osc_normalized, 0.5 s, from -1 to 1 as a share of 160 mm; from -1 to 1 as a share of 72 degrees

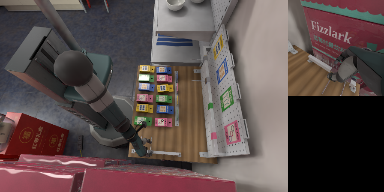R 464 -250 125, 46 23 -86, 29 -95 -10, 24, tips 15 20 124, 15 74 125, 6 43 74. Base. Camera 508 -317 981, -16 38 -91, 97 22 -7

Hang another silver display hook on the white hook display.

[0.008, -0.072, -0.150, 0.009, -0.003, -0.028, 0.50, 0.000, 0.000, 0.000, 0.000, 0.000, 0.000, 0.000, 0.000, 0.000, 0.000, 0.000, 0.000]
